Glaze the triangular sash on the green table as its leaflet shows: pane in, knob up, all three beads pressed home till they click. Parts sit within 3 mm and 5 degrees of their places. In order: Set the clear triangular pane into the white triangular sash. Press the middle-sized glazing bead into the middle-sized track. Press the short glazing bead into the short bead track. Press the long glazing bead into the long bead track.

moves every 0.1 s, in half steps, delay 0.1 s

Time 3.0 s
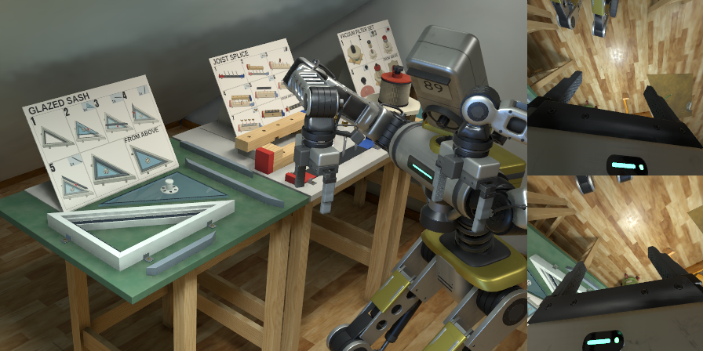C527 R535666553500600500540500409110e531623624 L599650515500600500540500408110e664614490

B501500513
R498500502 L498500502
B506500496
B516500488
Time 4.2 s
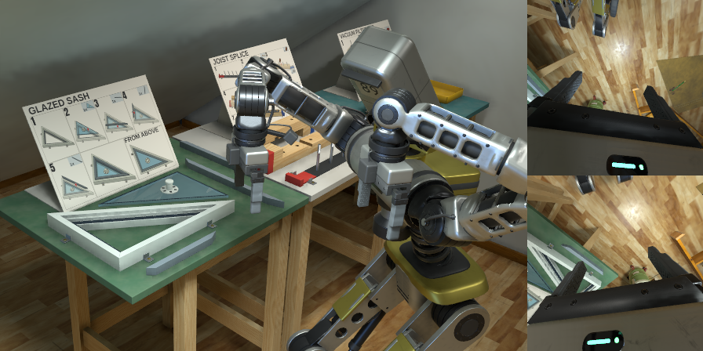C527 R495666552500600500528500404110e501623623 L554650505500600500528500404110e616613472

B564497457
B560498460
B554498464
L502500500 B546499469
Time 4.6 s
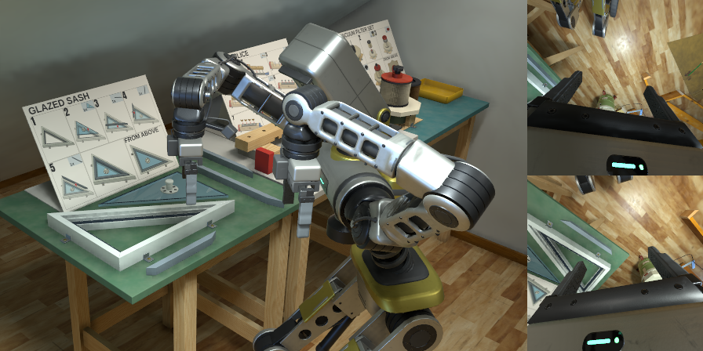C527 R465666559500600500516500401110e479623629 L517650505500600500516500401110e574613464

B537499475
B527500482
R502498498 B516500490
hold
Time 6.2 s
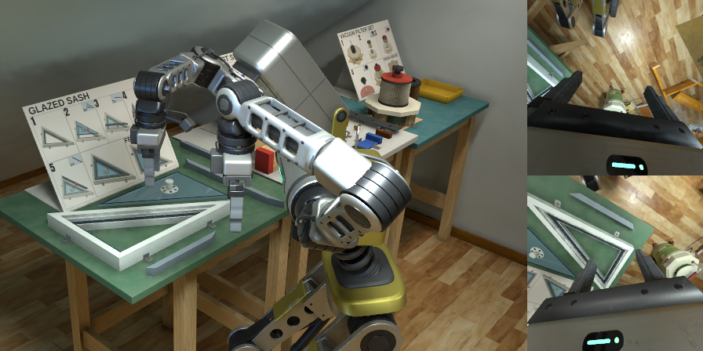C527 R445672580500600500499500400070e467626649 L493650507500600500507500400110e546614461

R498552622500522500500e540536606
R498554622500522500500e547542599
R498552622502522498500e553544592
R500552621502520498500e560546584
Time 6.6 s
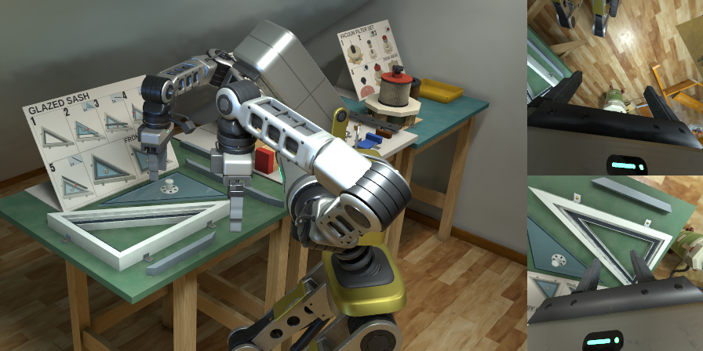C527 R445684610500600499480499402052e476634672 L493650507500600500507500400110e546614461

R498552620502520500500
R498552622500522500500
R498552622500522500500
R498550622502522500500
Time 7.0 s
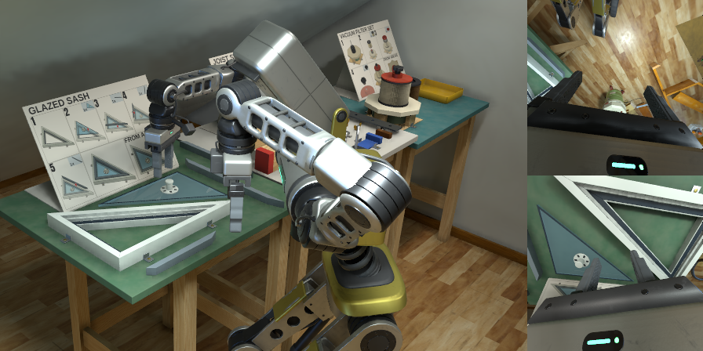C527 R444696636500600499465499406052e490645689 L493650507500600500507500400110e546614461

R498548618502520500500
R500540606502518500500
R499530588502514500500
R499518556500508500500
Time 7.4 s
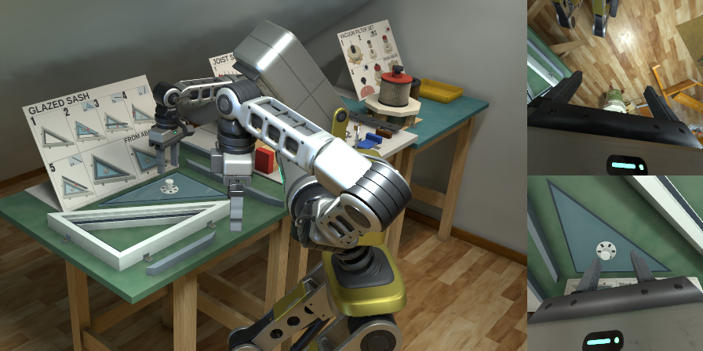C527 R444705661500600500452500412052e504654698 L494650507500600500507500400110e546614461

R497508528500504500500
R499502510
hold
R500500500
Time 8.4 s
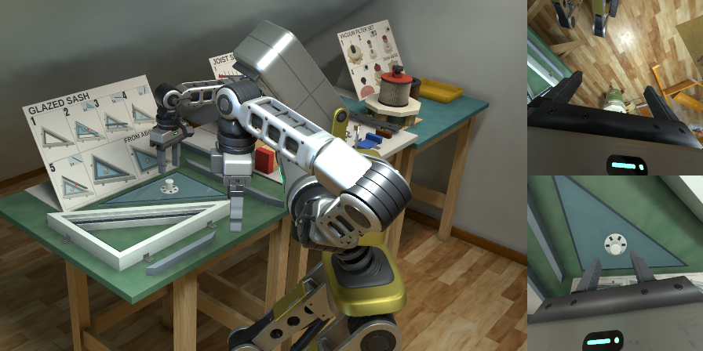C527 R443709666500600500449500414052e508657700 L494650507500600500507500400110e546614461

R500560498e496502498
R500558500
R500540500
R500522500
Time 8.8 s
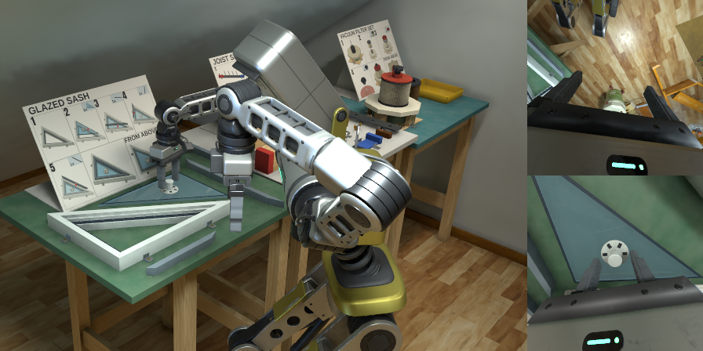C527 R443722666500600500450500414052e507658700 L494650507500600500507500400110e546613461

R500508500
hold
hold
R500498500500500500460
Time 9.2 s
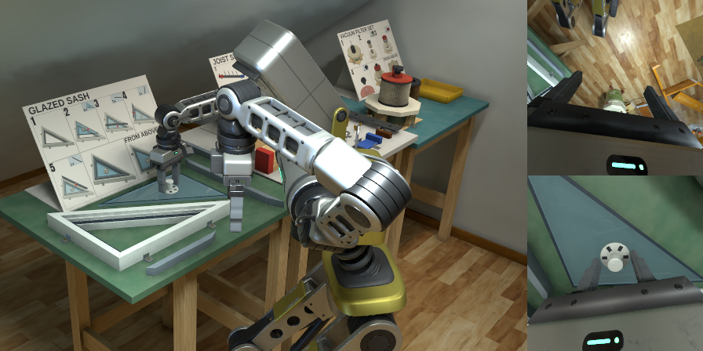C527 R443724666500600500450500414052e507658699 L494650507500600500507500400110e546613461

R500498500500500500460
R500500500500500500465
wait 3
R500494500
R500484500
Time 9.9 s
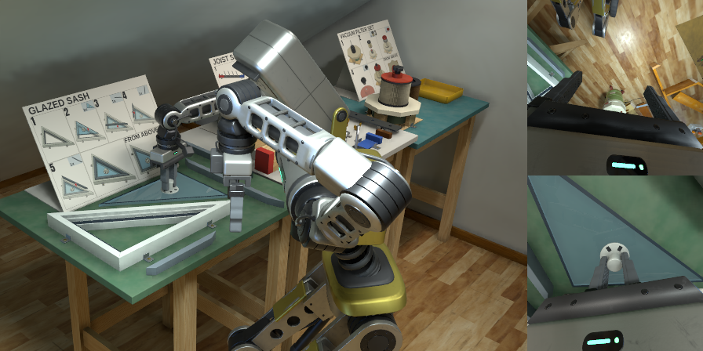C527 R443723666500600500450500414023e507658700 L493650507500600500507500400110e546613461

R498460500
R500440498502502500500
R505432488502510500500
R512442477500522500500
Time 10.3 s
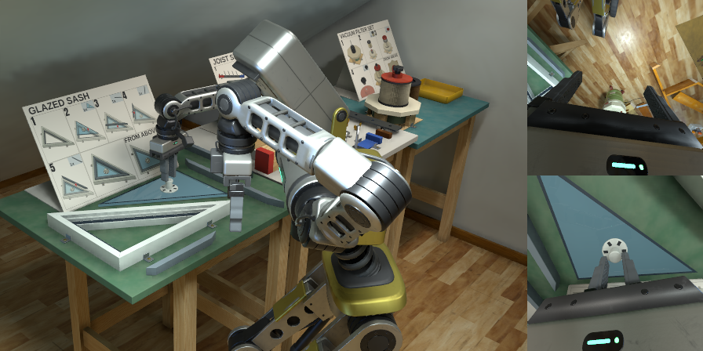C527 R443714666499600500448500414024e507657700 L494650507500600500507500400110e546613461

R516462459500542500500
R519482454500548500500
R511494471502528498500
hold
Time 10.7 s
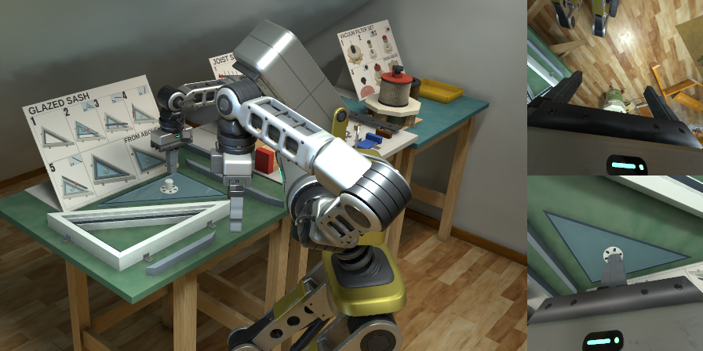C527 R447707658499600501427500432000e506656699 L493650507500600500507500400110e546613461

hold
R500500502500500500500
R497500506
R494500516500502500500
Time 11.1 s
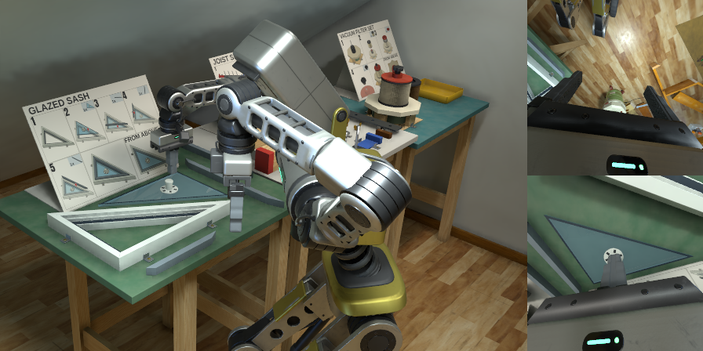C527 R447707658500600502426501433000e505655699 L494650507500600500507500400110e546613461

R489502531498504500500
R484502541498506500540
R487502535498504500540
R492502521498502500540
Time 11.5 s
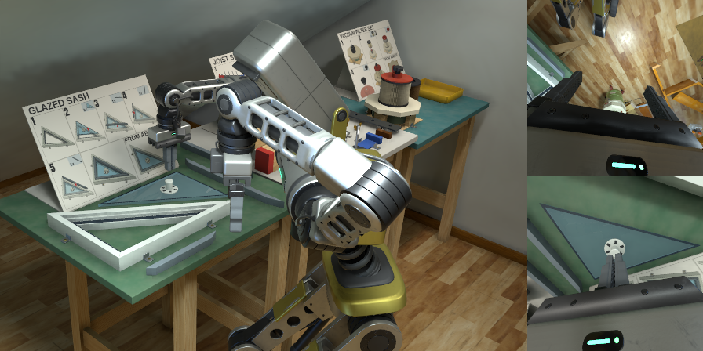C527 R444707665500600500424500435018e507656699 L494650507500600500507500400110e546613461

R497500510500502500518
hold
R500500500
hold
hold
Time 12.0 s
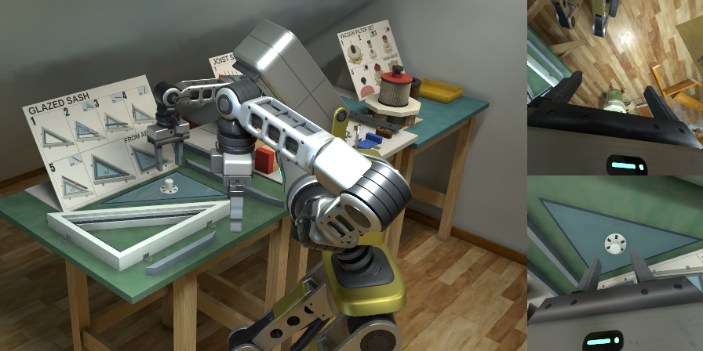C527 R444707666500600500423500436052e507656700 L494650507500600500507500400110e546613461

hold
R500506500
R498514500
R498534500
R498552500
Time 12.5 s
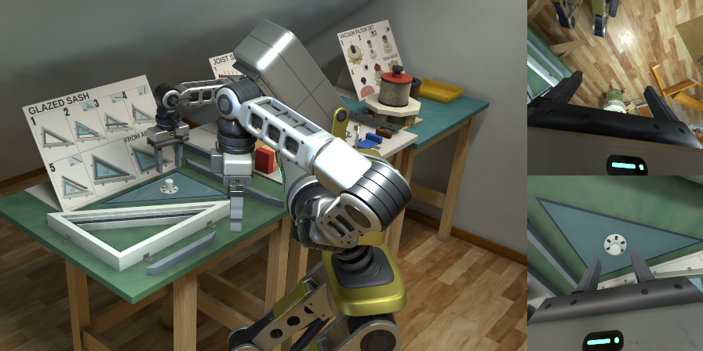C527 R443709666500600500423500436052e507656700 L494650507500600500507500400110e546613461

R500560500
R500558500
R500542500
R500522500500500502500
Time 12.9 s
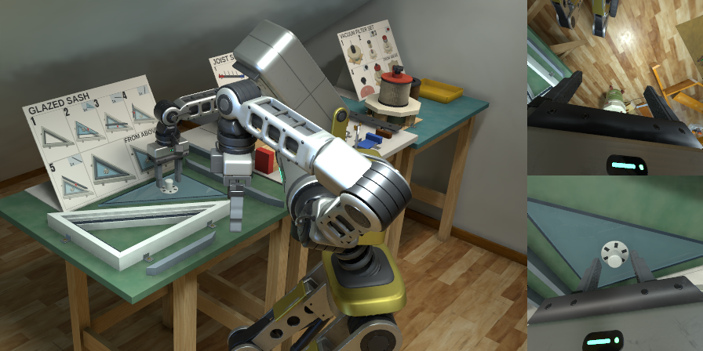C527 R443722666501600500423501436052e507658699 L493650507500600500507500400110e546613461

hold
hold
R500500500
R500500500500500500460
R500500500500500500460
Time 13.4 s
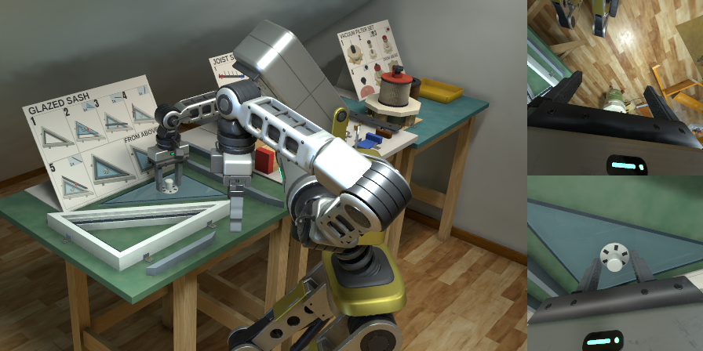C527 R443723666500600500423500436052e507659700 L493650507500600500507500400110e546613461

R500500500500500500460
R500500500500500500477
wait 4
R500494500
R500484500
R500460500
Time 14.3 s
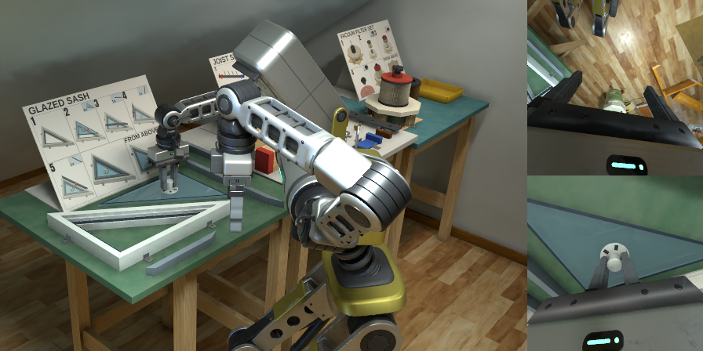C527 R443723666500600500423500436023e507659700 L493650507500600500507500400110e546613461

R500440496500502500500
R505430488500510500500
R510436475500522500500
R516458459502542500500
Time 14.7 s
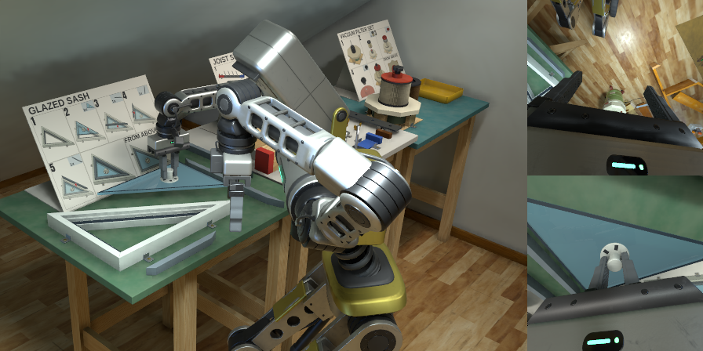C527 R444712665500600500421500438023e507658700 L493650507500600500507500400110e546613461

R522480444502558500500e488482495
R521492434500568502500e481484492
R517496427500574502500e469486487
R511500425500576500500e458484482
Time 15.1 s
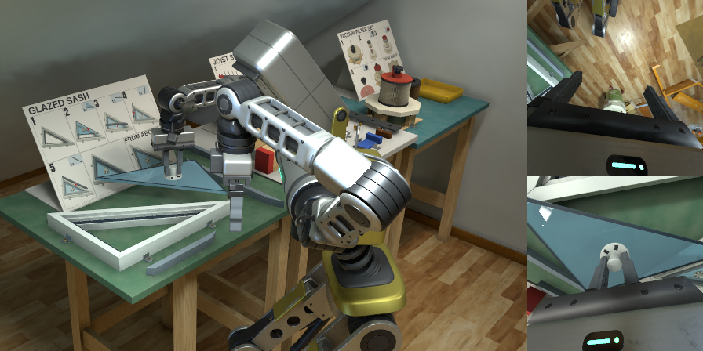C527 R448706654499600501403500474023e505655699 L493650507500600500507500400110e546613461

R505498426500576500500e452482477
R499496426500576502500e448480473
R493498427500576502500e445478467
R483498428500576502500e442476460
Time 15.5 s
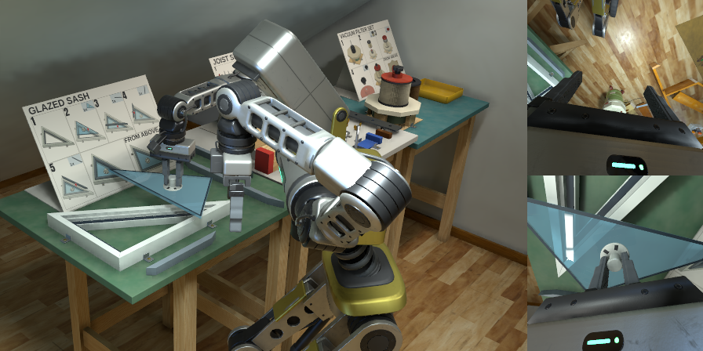C527 R449706638499600502405499531023e494651694 L493650507500600500507500400110e546613461

R475498429500578502500e440476454
R468498433500578502500
R464498436500576504500
R458496440500576504500
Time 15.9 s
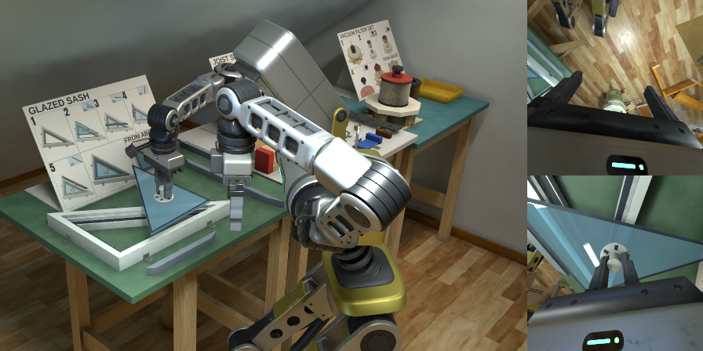C527 R445707623500600503438498578023e481646683 L493650507500600500507500400110e546613461

R453496443500576504500
R451498449500576502500e457486442
R452498455500576502500e465486446
R461496468500576504500e476490459
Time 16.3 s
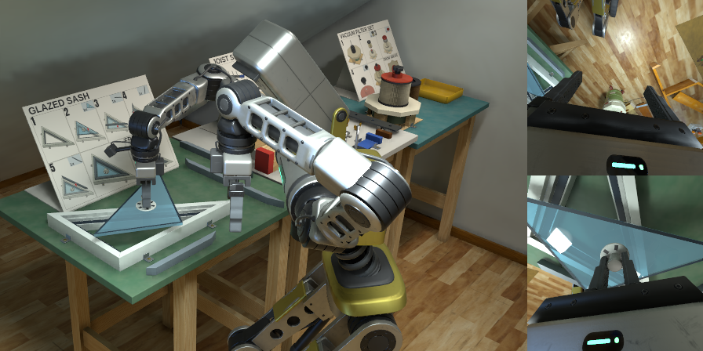C527 R435707610500600503490497599023e471643671 L493650507500600500507500400110e546613461

R474498481500576504500e486492475
R487498493500576504500
R496498498500572504500
R500502500502562504500
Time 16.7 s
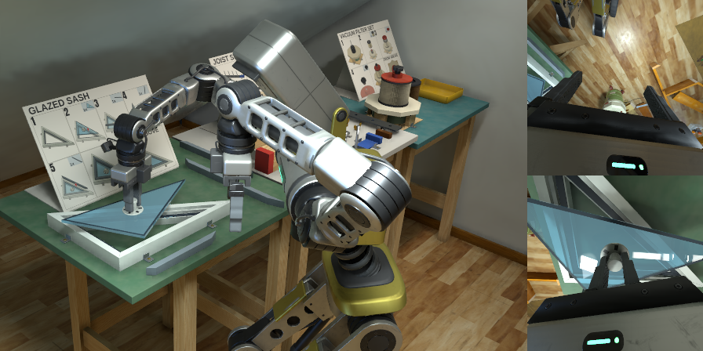C527 R429706606499600503546497589023e467642664 L493650507500600500507500400110e546613461

R500508500502548502500
R500516500500530500500
R502520500500514500500
R502516500500506500500
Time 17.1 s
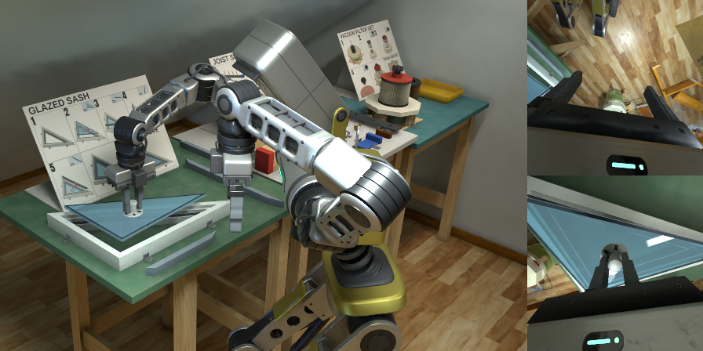C527 R428709605499600504575498566023e467642664 L493650507500600500507500400110e546613461

R500508500
R500504500
R500500500
hold
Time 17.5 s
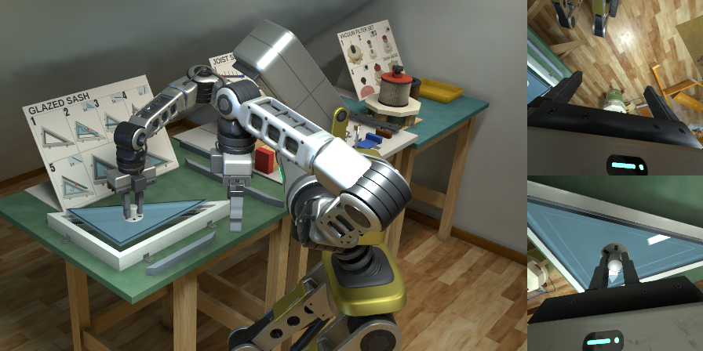C527 R429711606499600504577498564023e466643664 L493650507500600500507500400110e546613461

hold
R500506498
R502514498
R502516498502500500500
R500512498
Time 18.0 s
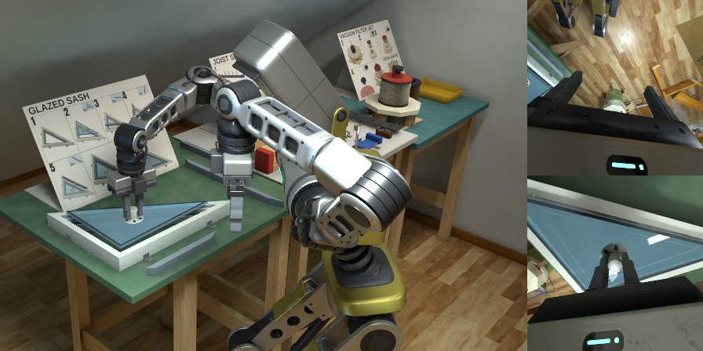C527 R429713605499600504577498564023e466644663 L493650507500600500507500400110e546613461

R501508494
R501504492
R501502494498500500500
R500502498496500500500
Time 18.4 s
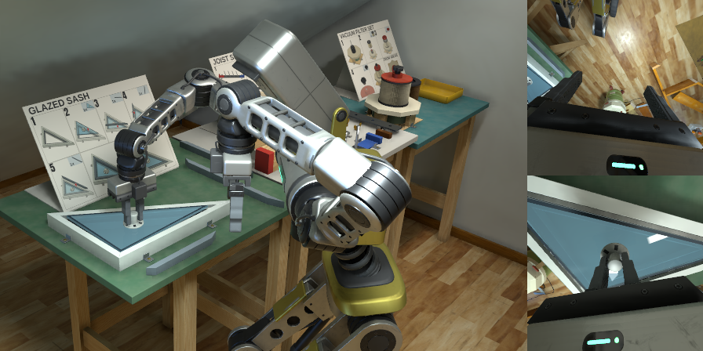C527 R429716604499600505577497564023e465645662 L493650507500600500507500400110e546613461

R500504500494500499500
R500506502494500499500
R500506502496500500500
R500506502496500500500
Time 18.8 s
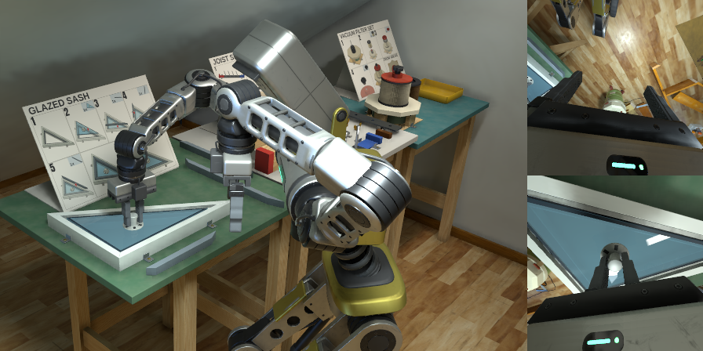C527 R429717604499600501577500564023e465646664 L493650507500600500507500400110e546613461

hold
hold
R500502500500500500519
hold
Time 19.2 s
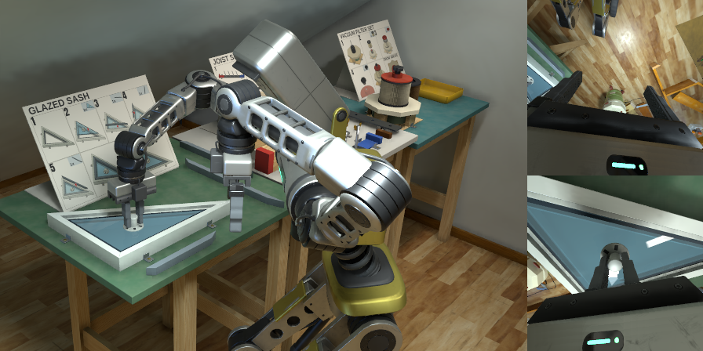C527 R429718604500600500577500564023e466647664 L493650507500600500507500400110e546613461

hold
hold
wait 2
R500494500
R500484500
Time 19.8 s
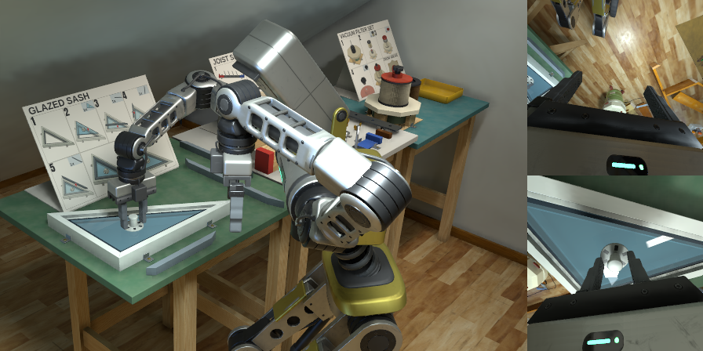C527 R429718604500600500577500564042e466647664 L493650507500600500507500400110e546613461

R500466500
R502452504e510474505
R506452519e517474516
R510462539
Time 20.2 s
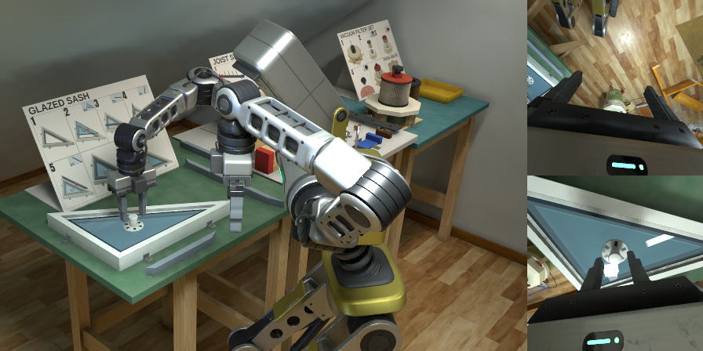C527 R429711605500600500577500564042e467644665 L493650507500600500507500400110e546613461

R515478568500498500500
R523490593500496500500
R528498609500496500500
R529500615500496500500
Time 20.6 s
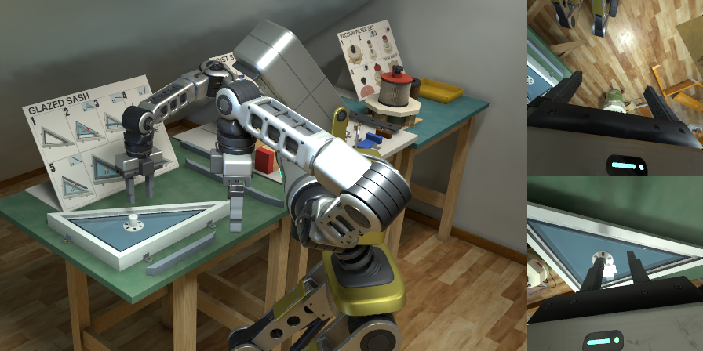C527 R432706618500600500576501565042e475642676 L493650507500600500507500400110e546613461

R531500618500494498500
R531500618502494498500
R529502617502496500500
R529502617500496500500
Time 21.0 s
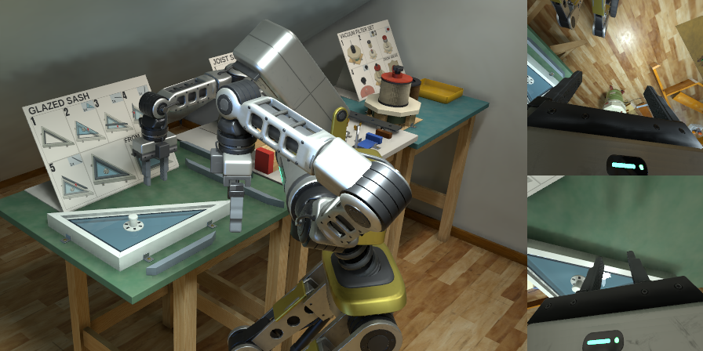C527 R439706644500600499573500568042e492648692 L493650507500600500507500400110e546613461

R529500617500496500500
R529500617502496500500
R529500619502496500500
R529500617502494498500
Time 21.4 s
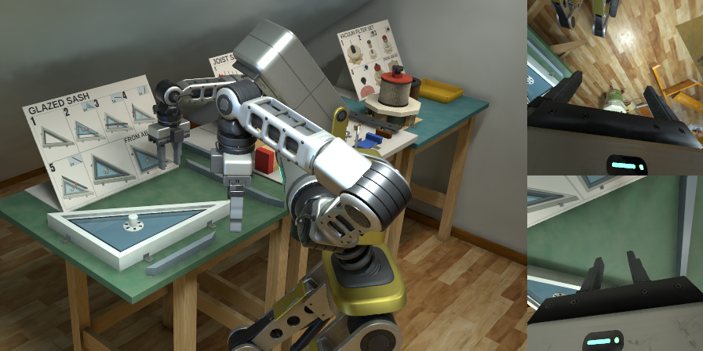C527 R445706669499600499571501570042e510656700 L494650507500600500507500400110e546613461

R529500617502494498500
R529500617502496500500
R531500618500496500500
R529500617500494500500e526520501
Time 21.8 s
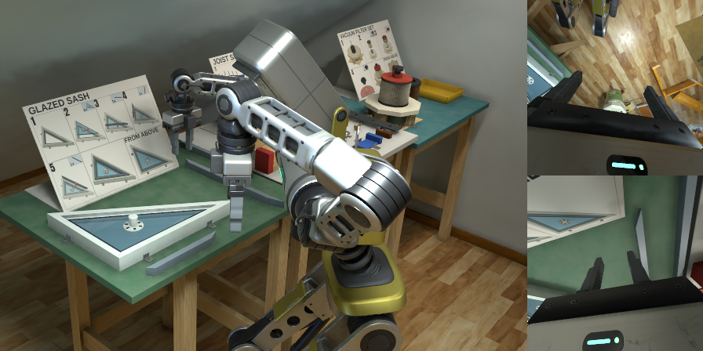C527 R451706695500600500569500573042e522662703 L493650507500600500507500400110e546613461

R527500617e514516499
R527500615502496500500
R524500601502496500500
R520500584502496500500
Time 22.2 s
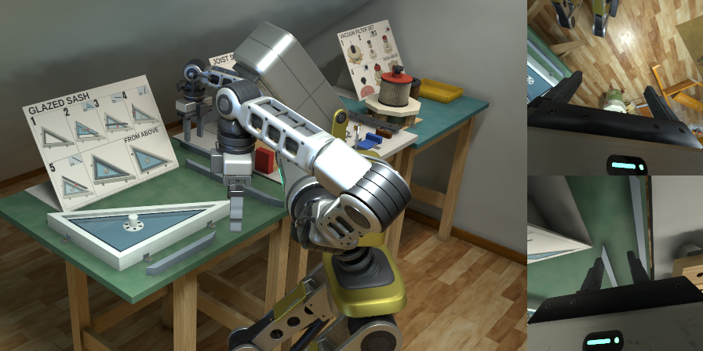C527 R457706717500600499567501575042e526665703 L493650507500600500507500400110e546614461

R511500555
R503498526
R499498510
hold
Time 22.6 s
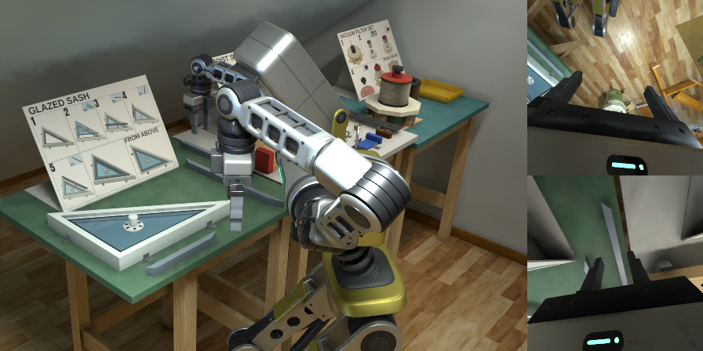C527 R461706733500600499565501576042e525664703 L493650507500600500507500400110e546614461

hold
hold
hold
R504502496
R511506489
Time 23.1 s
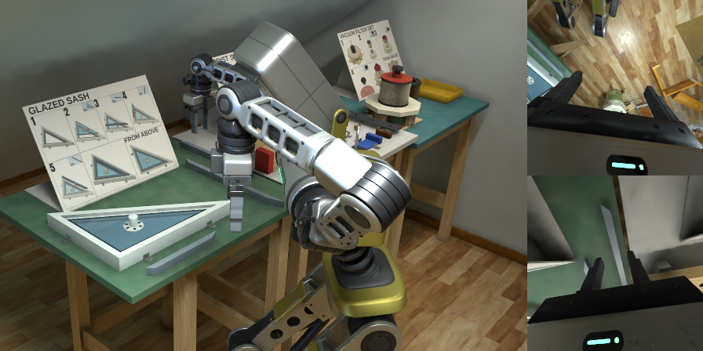C527 R460706733500600500565500576042e525664703 L493650507500600500507500400110e546614461

R528514477
R544524464
R553538455
R551546455
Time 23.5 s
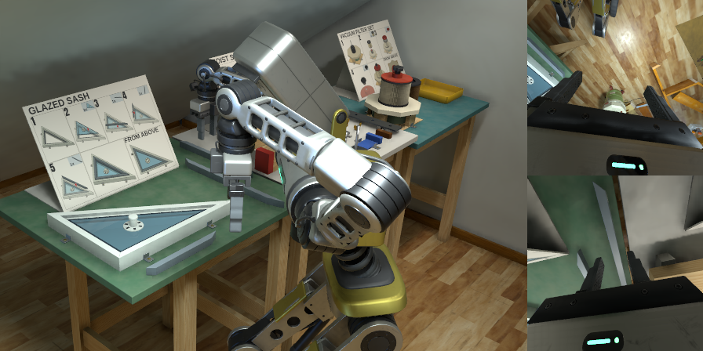C527 R468710728500600500565500576042e533667703 L494650507500600500507500400110e546614461

R537548467
R522548480e529516493
R509542491e515512495
R502530498e504506498
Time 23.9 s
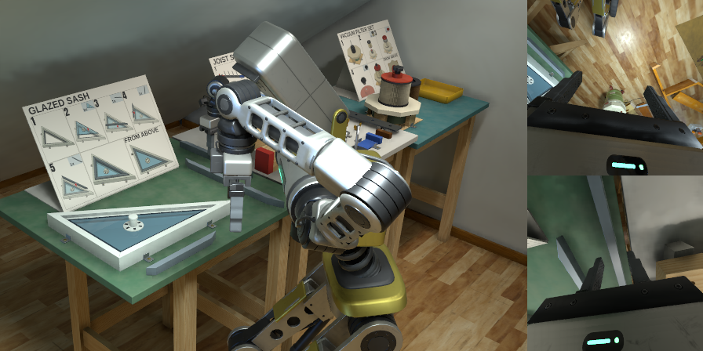C527 R475720721500600500565500576042e543672701 L494650507500600500507500400110e546614461

R500518500
R500508500
hold
hold
